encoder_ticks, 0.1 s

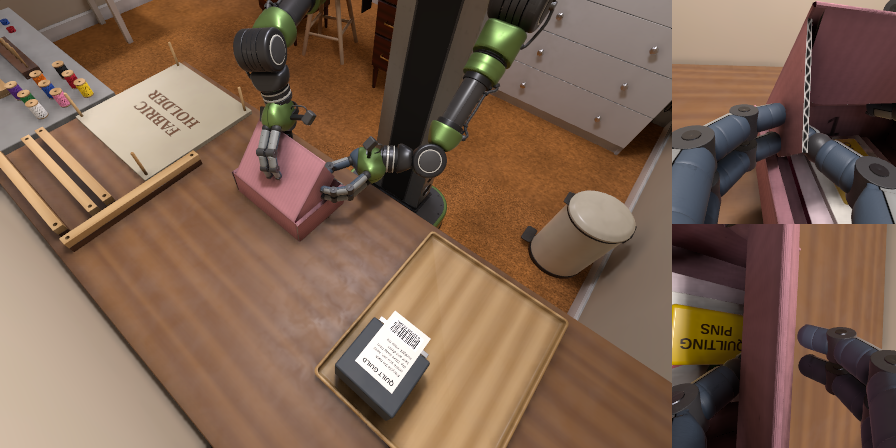R joints -19 3 85 14 -85 -2, 529 -11 117, 57 40 -72, 75 10 65, 18, tips 0 -18 145, 12 18 146, -12 17 146. L joints 0 -8 57 109 -63 -40, 491 90 101, 95 -29 -10, -29 -96 2, 0, tips 0 9 145, 12 -7 145, -12 -7 146. Torso joints 829. Base. Camera 837 398 690, -42 -33 -84, -64 77 1
1833,2077,3010,2207,1081,2028,18,0,-18,145,12,18,146,-12,17,146,2052,1956,2700,3292,1328,1594,0,0,9,145,12,-7,145,-12,-7,146,829,0,0,2048

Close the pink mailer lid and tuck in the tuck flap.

1839,2077,3001,2216,1092,2015,19,0,-19,145,12,18,147,-12,17,146,2054,1956,2701,3290,1326,1596,0,0,-3,139,12,2,141,-12,2,143,829,0,0,2048
